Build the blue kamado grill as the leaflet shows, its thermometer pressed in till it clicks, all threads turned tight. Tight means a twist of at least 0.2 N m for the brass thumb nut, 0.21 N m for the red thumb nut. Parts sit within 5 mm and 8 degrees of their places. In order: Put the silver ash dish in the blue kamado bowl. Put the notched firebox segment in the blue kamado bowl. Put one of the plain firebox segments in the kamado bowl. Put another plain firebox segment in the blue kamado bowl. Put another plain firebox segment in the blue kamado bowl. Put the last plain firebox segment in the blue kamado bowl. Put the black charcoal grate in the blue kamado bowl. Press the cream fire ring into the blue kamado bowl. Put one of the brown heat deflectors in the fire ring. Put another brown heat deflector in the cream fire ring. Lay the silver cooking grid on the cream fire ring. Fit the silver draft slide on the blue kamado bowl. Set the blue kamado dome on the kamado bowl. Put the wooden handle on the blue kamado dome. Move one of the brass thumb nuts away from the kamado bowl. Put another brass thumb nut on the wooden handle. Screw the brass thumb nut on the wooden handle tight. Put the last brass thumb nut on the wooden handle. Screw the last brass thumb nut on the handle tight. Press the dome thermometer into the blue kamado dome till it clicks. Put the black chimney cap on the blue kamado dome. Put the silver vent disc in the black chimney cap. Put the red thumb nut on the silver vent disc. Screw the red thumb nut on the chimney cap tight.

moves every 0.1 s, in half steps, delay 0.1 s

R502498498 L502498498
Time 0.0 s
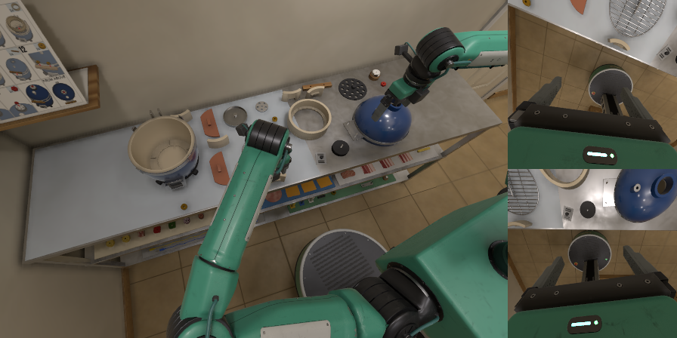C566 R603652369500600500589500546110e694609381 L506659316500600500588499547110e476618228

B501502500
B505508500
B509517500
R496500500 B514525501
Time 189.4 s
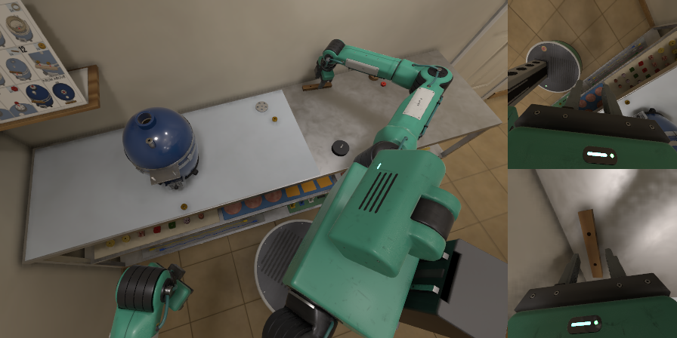C566 R577729473497598519516519403046e648657403 L449675248500600500415500553035e444636156

R500518502
R500506500
R500500498
hold
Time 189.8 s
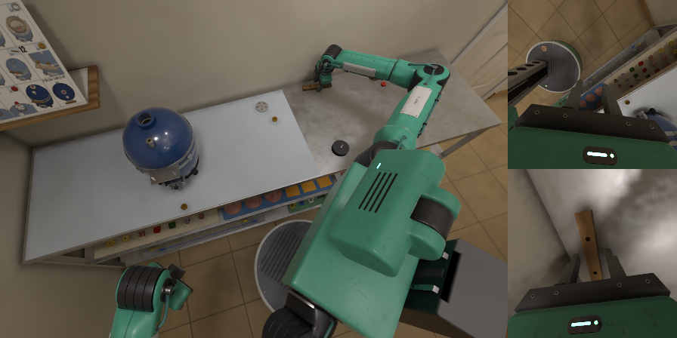C566 R577734473497598519516519403046e647657404 L449675248500600500415500553035e444636156

hold
R500496498500500502460
R500496498500500502460
R502496498500500500464
hold
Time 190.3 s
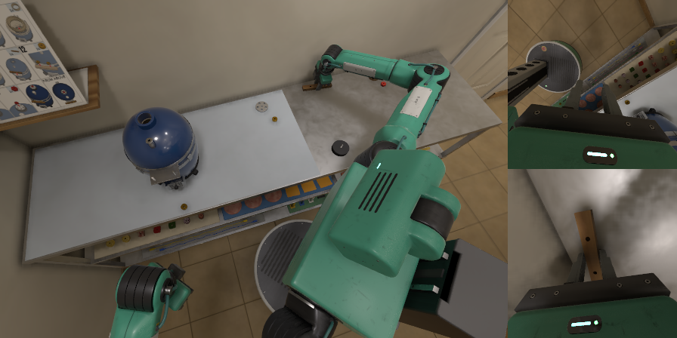C566 R577734473496598519516519403024e647657404 L449675248500600500415500553035e444636156

R500498498
R502488496
R502474490e506508494
R498460474e514514488
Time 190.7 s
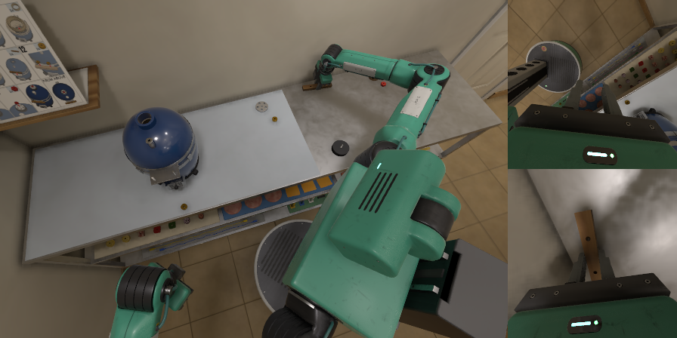C566 R577733473497598518516519403023e647657404 L449675248500600500415500553035e444636156

R487454454e518508486
R469450436e510502492
R453448425498498498500
R443444421496498500500
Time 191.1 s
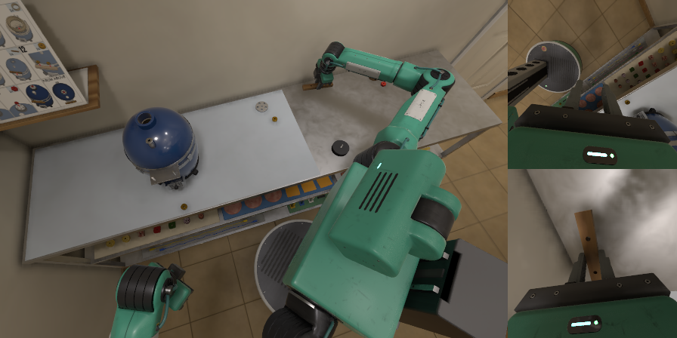C566 R574725465497598519516519403023e651658401 L449675248500600500415500553035e444636156

R441446421496498500500
R441446421
R443446421496498500500
R443446419
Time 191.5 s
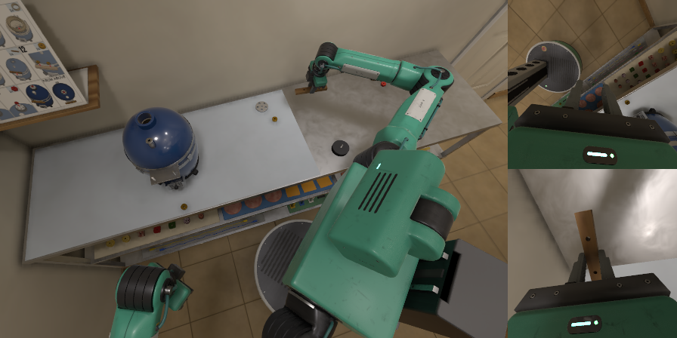C566 R561713448497598517518517403023e649657403 L449675248500600500415500553035e443636156

R443446419496498500500
R443446421
R443446421498498498500
R443446421496498498500
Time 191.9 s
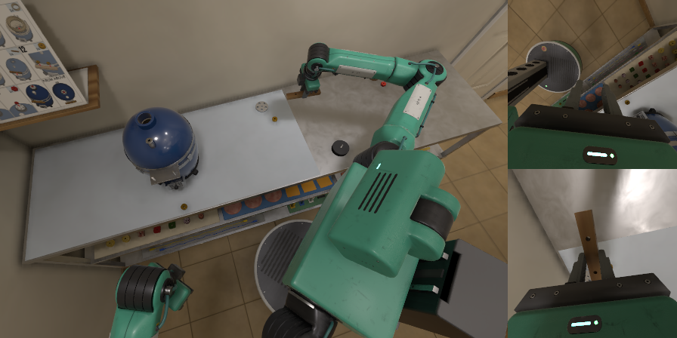C566 R549702431497599515519515403023e642655407 L449675248500600500415500553035e443636156

R443446421
R443446421496498500500e434468531
R443448421e428460531
R443446421498498500500e426454529
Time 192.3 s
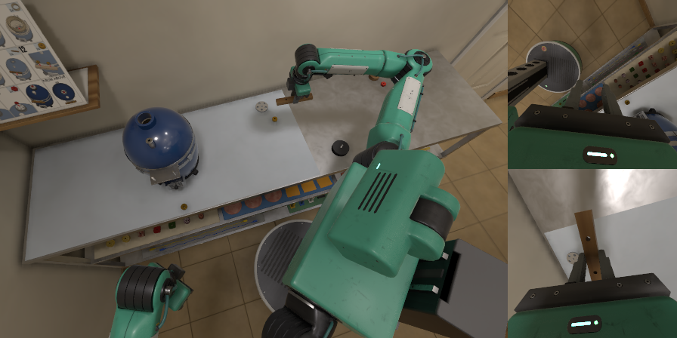C566 R538692417497599513520514403023e629650415 L449675248500600500415500553035e444636156

R443448421498498500500e418460527
R443446421496498500500e410454521
R443448421
R441448423498498500500
